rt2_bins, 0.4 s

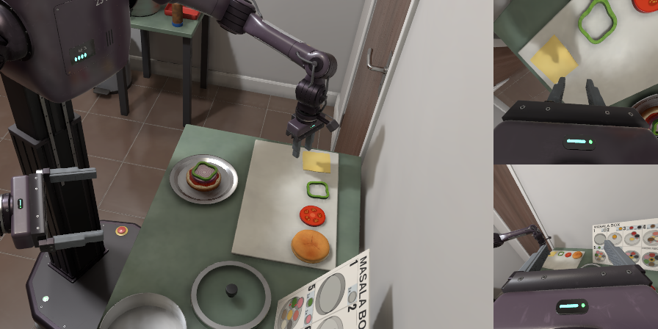R 426 -291 413, 63 77 -7, 75 -63 -20, 110. L 503 410 76, 4 3 -100, -27 -96 -4, 41. Base. Camera 893 -634 1053, -34 63 -70, 83 55 9

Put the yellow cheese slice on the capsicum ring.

0 128 128 128 128 128 128 0 133 134 127 131 133 127 161 128 128 128
